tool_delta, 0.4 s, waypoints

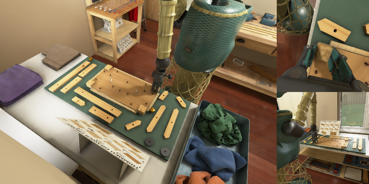R 186 766 706, 0 100 0, -49 0 -87, 44. Base. Camera 825, 5 76 65, 100 -7 0

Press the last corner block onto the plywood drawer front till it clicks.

R500500512500500500490 B500500500
